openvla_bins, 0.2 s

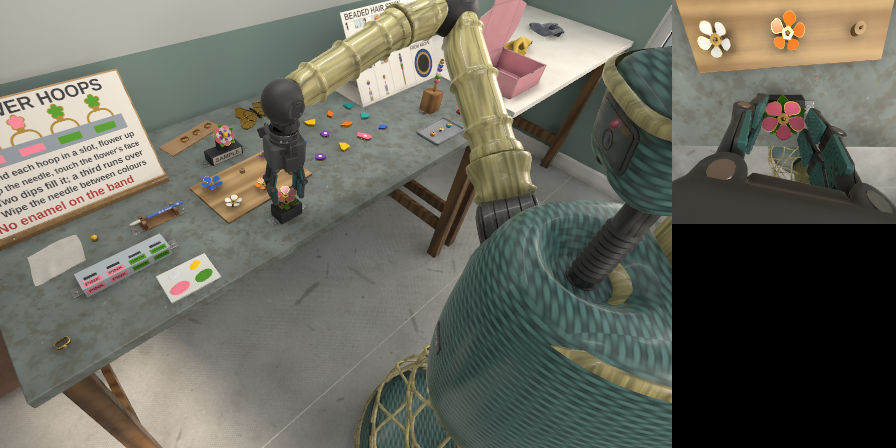R -120 -81 931, -7 68 73, 90 -27 34, 51. Base. Camera 706, 7 -69 -72

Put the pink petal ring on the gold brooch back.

129 133 132 128 128 128 110 128 128 128
